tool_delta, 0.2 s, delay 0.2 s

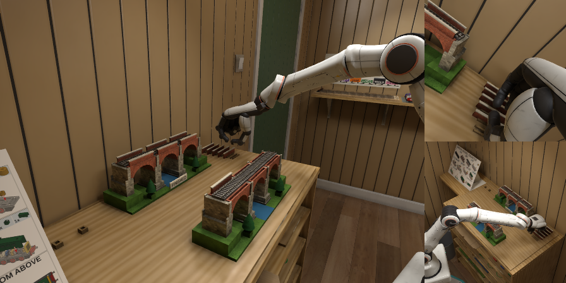R 78 345 1020, -17 98 8, -83 -18 52, 0, tips 24 51 155, 26 82 157, 9 61 105, -14 57 94, -31 55 85. Base. Camera 417, 1 32 95, 100 -2 0

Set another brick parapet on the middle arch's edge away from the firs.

R474506534498498501501t500500500i500500500m500500501r500500500l500501499 B500500500
